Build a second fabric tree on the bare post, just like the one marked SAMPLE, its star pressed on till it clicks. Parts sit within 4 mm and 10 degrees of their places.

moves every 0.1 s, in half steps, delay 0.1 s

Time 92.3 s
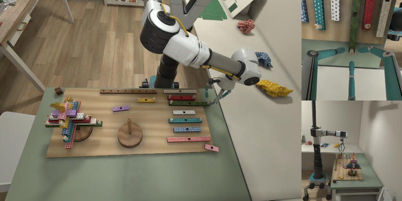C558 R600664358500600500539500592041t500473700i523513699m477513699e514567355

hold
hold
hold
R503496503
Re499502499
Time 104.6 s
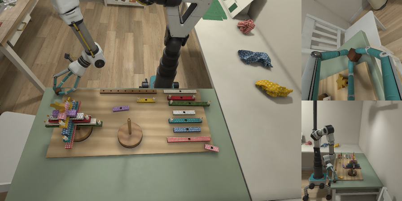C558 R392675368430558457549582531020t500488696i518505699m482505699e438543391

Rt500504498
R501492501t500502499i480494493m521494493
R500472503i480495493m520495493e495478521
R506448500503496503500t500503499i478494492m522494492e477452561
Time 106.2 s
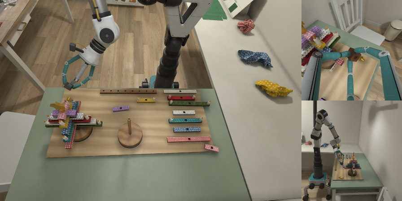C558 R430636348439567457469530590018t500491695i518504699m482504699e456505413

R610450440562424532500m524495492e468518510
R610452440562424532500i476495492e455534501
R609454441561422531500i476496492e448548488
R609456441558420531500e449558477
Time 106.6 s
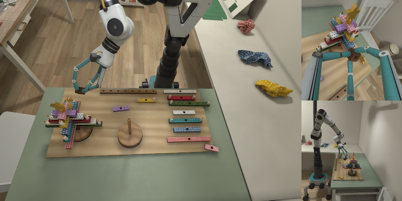C558 R448628338444572458432491573018t500491695i518504699m483504699e451509413

R609458441557418532500t500503500e452564463
R609460441555418531500e461570449
R609460441554418532500i477496492m523496492e472572439
R609462441552418531500t500501500i478497493m522497493e490562433
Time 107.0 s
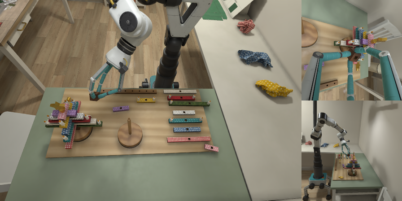C558 R466622328450576458413459529018t500491696i517505699m482504699e446518405

R609464444551416532500t500499500i480498494m520498494e511546433
R607466442547416530500i482498494m519498494e523536433
R601470448543422529500t500499501i482499495m518499495e528532436
R590474453539430524500t500501500i479497494m521498494e522536442
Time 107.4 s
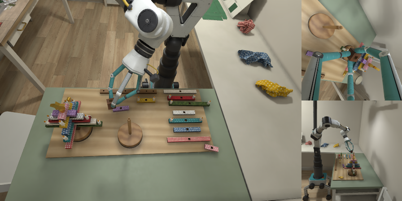C558 R483617318456580459421444475019t500490696i518505699m482505699e449525393

R570482463529444520500t500503499i478496493m522496493e522528456
R551488475521458514500t500502499i480497494m520497494e517516471
R529492487t500500499i481498494m519498494e509508486
R516494496t500499500
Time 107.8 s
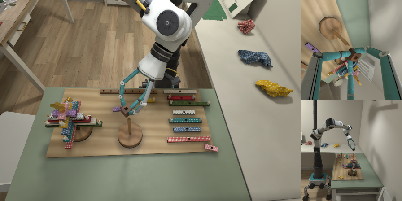C558 R495615312459582460440443444018t500490696i518505699m483505699e453527387

Rt500501500i480497494m520497494
Rt500505499i479493493m521493493
Rt500505498i478493492m522493492
Rt500503499i479493493m521494493
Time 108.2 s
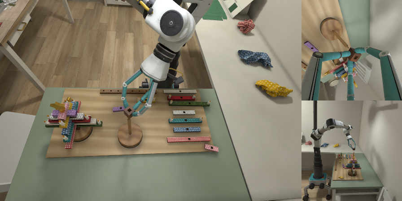C558 R496614312460582459442443442018t500491696i518505699m483505699e454527387

Rt500502499i480495493m520495493
hold
R501498504
Ri479495493m521494493
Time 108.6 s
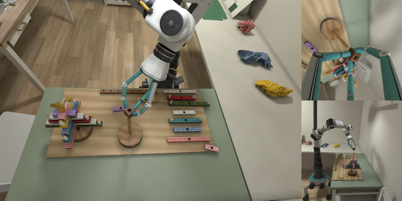C558 R496614312460582459442443442018t500490696i518505699m483505699e453527387

Rt500504499i478494492m522494492
hold
hold
R499508499503498500500t500503499i478495493
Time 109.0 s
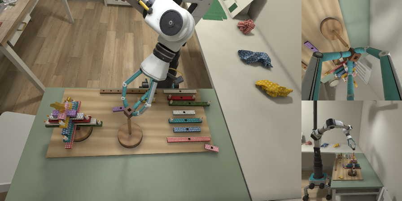C558 R496615312460582459442443442018t500491696i518504699m483504699e453527387

R494520497507498499500
R493532495m522495493
R493536495504498499500i479496493m521495493
R499538499t500502499
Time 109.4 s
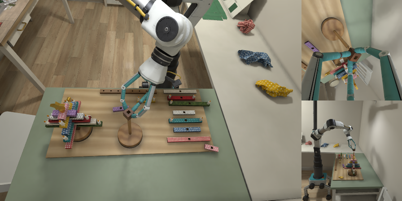C558 R494619311461584461442445440018t500491696i518505699m483505699e453529386

R501534501
R503522503
Rt500503499i477496492m523495492
R503502503
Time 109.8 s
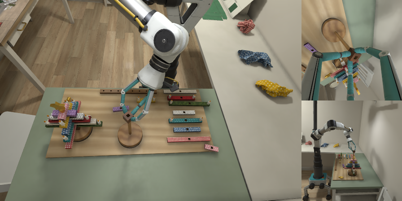C558 R494624311461584461442445439018t500491695i518505699m483504699e453531385

hold
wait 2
R501500501
R501502501i476496492m524495492
R501506501
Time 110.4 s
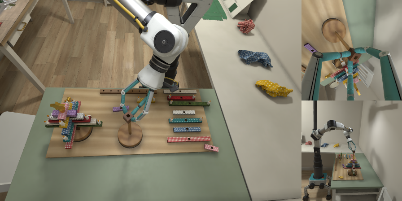C558 R494624311461584461442445439018t500491695i518505699m483504699e453531384

R504508502
Ri477495492
hold
R501498501
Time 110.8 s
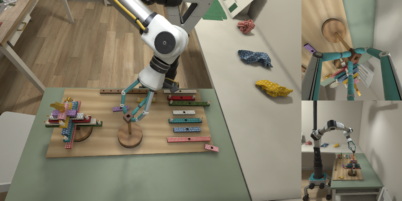C558 R495625311461583461442445440017t500492695i517506699m482506699e454531384

Rt500501500
Rm524495492
R501498501
hold
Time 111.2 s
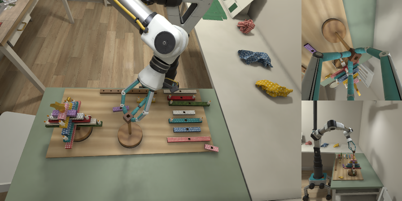C558 R495625311461584461442445439017t500491695i518506699m483505699e454531384

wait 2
R503494503
Ri476495492
Rm524496492
R503500503
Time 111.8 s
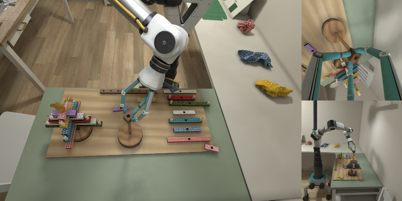C558 R495624311461584461442445439017t500491695i518506699m483505699e453531384

R503504503
R503508503
hold
Rm525496492
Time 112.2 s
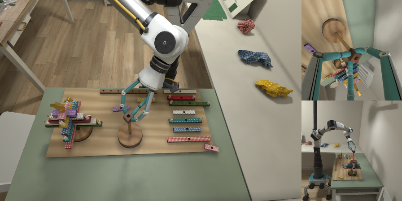C558 R495625311461583461442445440017t500492695i518506699m483506699e454531384

Ri476495492
hold
hold
R500502500
R500498500
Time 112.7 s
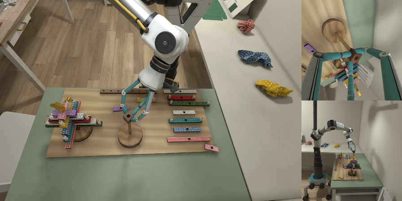C558 R495625311461583461442445440017t500492695i518506699m483506699e454531384

R500494500
Ri476495492
R501498501
R501504501
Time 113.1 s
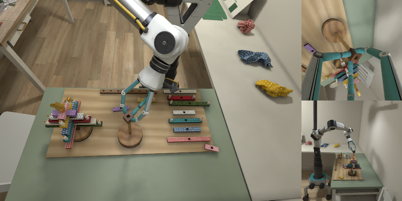C558 R495625311461584461442445439017t500492695i518506699m483506699e454531384

R503506503
R503508503
Rt500500501m525495491
R501498501
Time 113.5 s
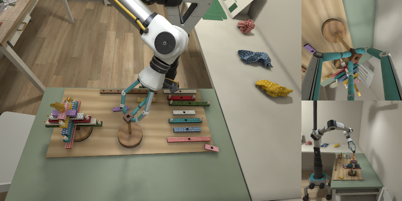C558 R495625311461583461442445440018t500492695i517507699m483507699e454531384

hold
Rt500501499
hold
hold
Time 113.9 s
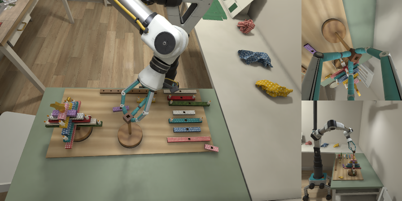C558 R495625311461584461442445439018t500492695i518507699m483506699e454531384

hold
R500498503
R500494503
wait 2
R503498503t500500501
R503502503
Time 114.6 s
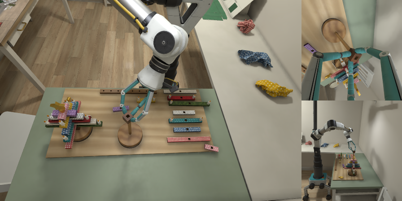C558 R494624311461584461442445439018t500491696i518506699m483506699e454531384

R503506503i475496492
Rt500499499i477497492m524496492
Rt500497501i480497494m521497494
R501504501t500499500i484494495m516494495
Rt500504498i480492493m520492493
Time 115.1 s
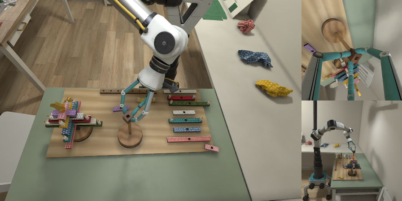C558 R494625311461583461442445440020t500489697i518507699m482507699e454531384

R501498501t500506497i479491492m522491492
hold
Ri478492492
Rt500502500i478493493
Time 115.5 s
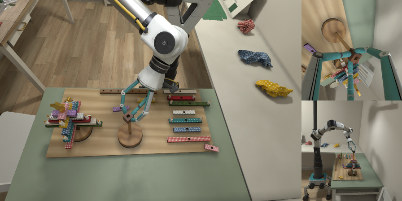C558 R494625311461583461442445440017t500492695i518505698m482505699e454530384

Rm523493492
hold
Rt500503499
R503498503
R503496503m523494492
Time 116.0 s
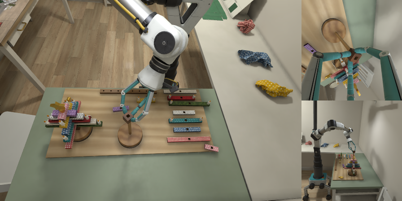C558 R494625311461584461442445440017t500492695i518505698m482505699e454530384

R504494502502500496500i478494493
R504494502505502493500
hold
hold
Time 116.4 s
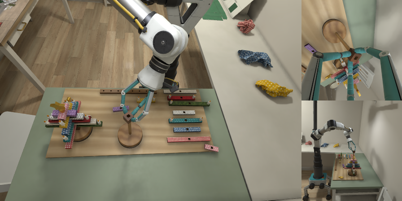C558 R495624311463585462441447439017t500492695i518505699m482505699e453531385

hold
hold
R503498503
R501504501i477494492
R501506501m524495492
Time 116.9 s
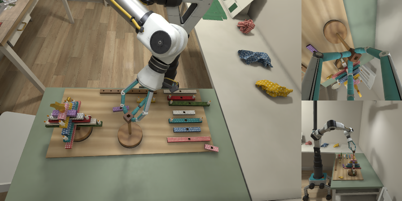C558 R495624311464586463440448439017t500492695i517505698m482505699e453531385

R501508501
Ri477495492
hold
hold
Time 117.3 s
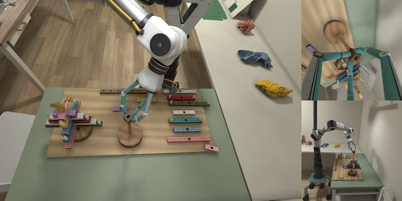C558 R495626311463586463440448439017t500492695i517505698m482505699e453531384

R503518503
R503540503
R503568503
R503584500e504538472
R503594503e506544468
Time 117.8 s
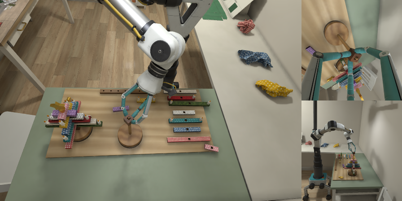C558 R495633311463586463440448439017t500492695i517505698m482505699e454534381

R501596501e507548466
R501596501e511548465
R503596503m524496492e510550466
R503594503
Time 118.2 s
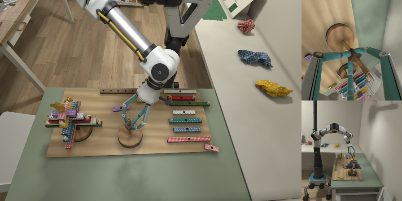C558 R495649311463585463440448439017t500492695i517505698m482505699e456542375

R503588503i476496492
R501568501t500502499
R503548503
R503526503
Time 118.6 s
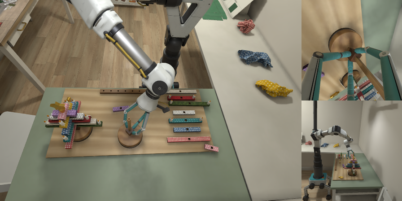C558 R495663311463585463440448439017t500492695i517506698m482505699e459547371

hold
R500502503
Rt500502500
hold
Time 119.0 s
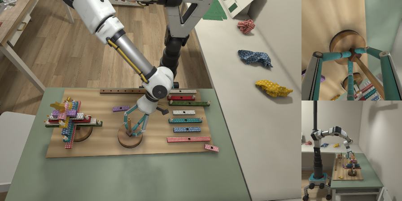C558 R495665311463586463440448439017t500492695i517506698m482505699e459548371

Rm525496492
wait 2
Rm524496492
R500496500t500501499
Ri477496492
hold
R501498501t500502500i476496492m525496492
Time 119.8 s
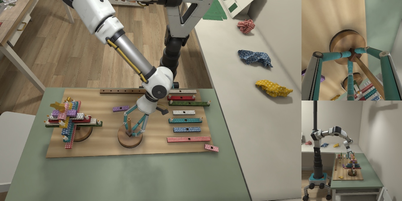C558 R495665311464586463440448439018t500491696i517506698m482505699e459548371

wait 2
Rt500501500i488498497m513498497
Rt500500499i500499500m500499500
Rt500499500i501500500m499500500
Rt500498500i501501500m499501500
Rt500497500i501502500m499502500
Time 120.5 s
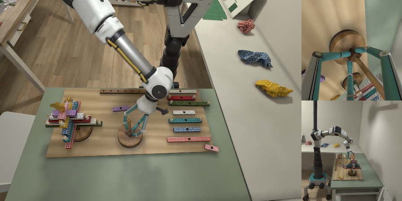C558 R495665311464586463440448439021t500490696i520506699m480505699e459548371

Rt500497500i502502500m498502500
Rt500492502i503504500m497505500
Rt500490503i502504500m498505500
Rt500491502i501504500m499504500
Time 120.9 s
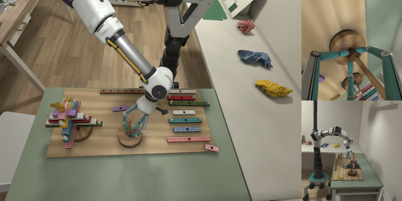C558 R495666311464586463440448439033t500481698i522510699m477510699e459548371

Rt500494501m500502500
R503486503t500497501m500502500
R503466503i500501500
R501434501t500499501e481474523
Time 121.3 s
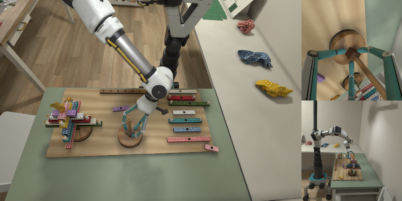C558 R495664311463586463440448439038t500475699i522512699m477513699e459547371

R501400501e473460536
R503372503e471448545
R503350503e472438553
R503338503e475438556
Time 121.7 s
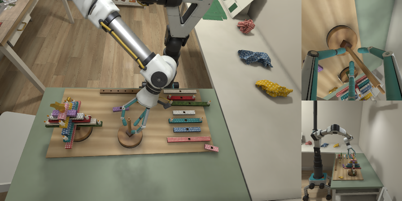C558 R495646311464586463440448439039t500474700i522513699m477513699e455539378

R504330502e478440556
R501336501e482446552
R501346501e488452546
R503370503e493462536
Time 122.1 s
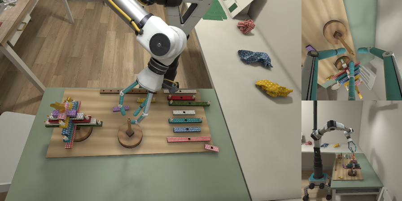C558 R495620311464586463440448439039t500474700i522513699m477513699e452530386

R503396503
R503430503
R501462501
hold
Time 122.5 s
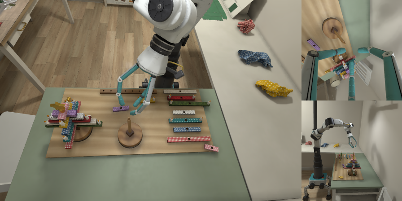C558 R495606311464586463440448439039t500474700i522513699m477513699e452525390

hold
R503496503
hold
hold
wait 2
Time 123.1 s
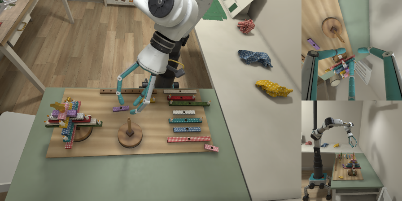C558 R495606311463586463440448439039t500474700i522513699m477513699e452525390

R498496504500502500500
R493494504499504499500
R481490506497510497500
R471488507496514496500
R461486511495520491500e475498529
R453484513493524490500e470498535
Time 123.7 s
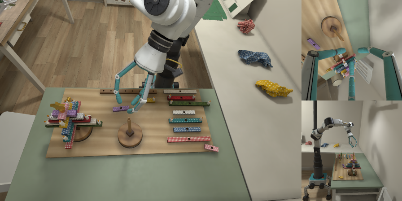C558 R491605311463586464436449443039t500474700i522513699m477513699e450525393

R445480517493528487500e466498542
R437478520492532485500e461500546
R430478524492538483500e455502552
R424480529491542481500e452506557
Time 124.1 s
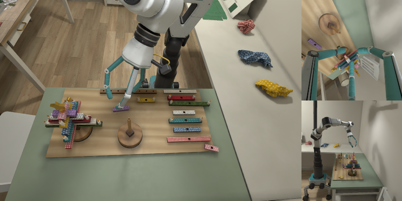C558 R482602314464587467424452456039t500474700i522513699m477513699e444524400

R422482533491546478500e449510563
R420486538490548474500e448516567
R420490543490552471500e443524571
R423494546490554468500e441530575
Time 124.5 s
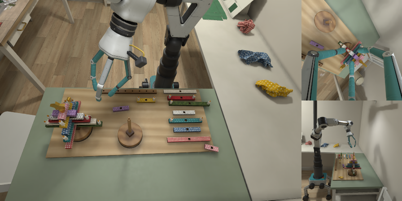C558 R469600319468590471410461480039t500474700i522513699m477513699e435526411

R426500549490558466500e441538575
R433508551492560461500e443544577
R441514551492560459500e441556575
R452522552494560454500e443566574
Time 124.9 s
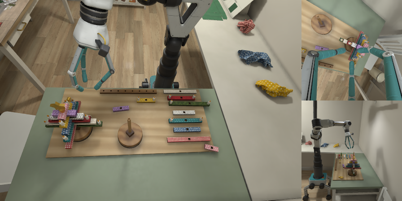C558 R457601327478594474403481513039t500474700i522513699m477513699e426532424

R464528549496560452500e445576570
R478534547498560448500e449584563
R494538541501558445500e454594553
R511542536505554444500e458600543
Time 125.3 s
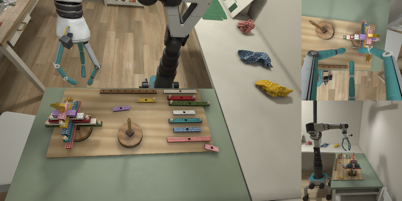C558 R452606335497597476411508545039t500474700i522513699m477513699e418545435

R528544528508552441500e463608534
R547544522511548441500e469614520
R564540514514544438500e476620506
R583536508518538440500e484622488
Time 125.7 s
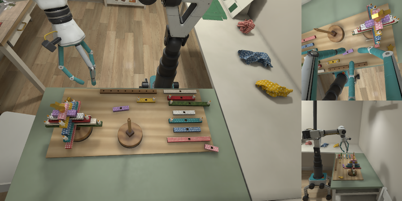C558 R458613339523595477435532569039t500474700i522513699m477513699e412562439

R599530499521532440500e491620470
R614522494525526444500e499616457
R622514488526522449500e508606444
R629504487528516453500e517596430
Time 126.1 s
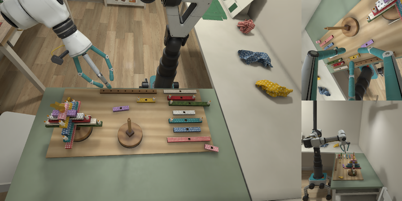C558 R475618340549585482462540583039t500474700i522513699m477513699e412581433

R636498489529510460500e523580422
R639492489528504469500e531568412
R642486492528498477500e537550404
R645482495526496484500e544538397
